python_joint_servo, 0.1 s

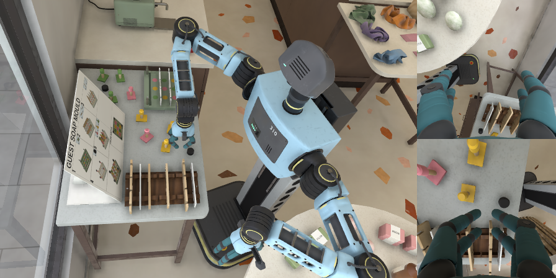R joints 108 57 -115 135 -90 77 93, 338 -176 963, -1 -2 -100, -95 30 0, 17, tips 19 -16 131, 19 16 131, -19 17 131, -19 -17 131. L joints 95 84 -82 133 -82 99 46, 345 296 1050, 0 0 -100, 100 -5 0, 112, tips 19 66 131, 19 -66 131, -19 -66 131, -19 66 131. Torso joints 724. Base. Camera 691 454 2031, -35 -46 -81, -90 41 16
right.servo_j([1.892, 0.991, -2.008, 2.351, -1.563, 1.352, 1.631])
right.gripper.move(0.017)
right.move_thumb(0.019, -0.016, 0.131)
right.move_index(0.019, 0.016, 0.131)
right.move_middle(-0.019, 0.017, 0.131)
right.move_ring(-0.019, -0.017, 0.131)
left.servo_j([1.651, 1.467, -1.437, 2.321, -1.423, 1.720, 0.812])
left.gripper.move(0.112)
left.move_thumb(0.019, 0.066, 0.131)
left.move_index(0.019, -0.066, 0.131)
left.move_middle(-0.019, -0.066, 0.131)
left.move_ring(-0.019, 0.066, 0.131)
torso.move(0.724)
base.move(0.000, 0.000, 0.000)

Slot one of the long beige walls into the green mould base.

right.servo_j([1.841, 0.667, -1.925, 2.182, -1.498, 1.303, 1.777])
right.gripper.move(0.016)
right.move_index(0.019, 0.017, 0.130)
left.servo_j([1.653, 1.469, -1.435, 2.321, -1.420, 1.721, 0.810])
torso.move(0.723)
